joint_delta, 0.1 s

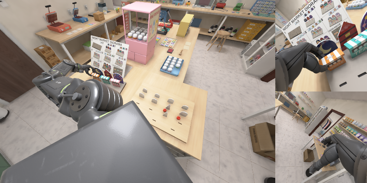R joints 11 103 15 123 78 -57 44, 479 -349 1313, 38 0 -92, 92 0 38, 81, tips 13 -10 103, 18 89 104, 3 90 105, -11 90 102, -24 88 86. L joints 118 127 -125 46 133 -45 -62, 87 787 921, 19 -2 -98, -78 -61 -14, 25, tips 11 -19 105, 20 -56 106, 5 -56 105, -8 -36 47, -18 -35 43. Torso joints 813. Base. Head 57 54. Camera 91 63 1474, 32 50 -80, 84 -55 0

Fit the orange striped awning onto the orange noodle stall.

Rt500500500r500500500 L514534529523507508462504t500502500i500498500m500498500r500500500l500500500 B500500500 E499500
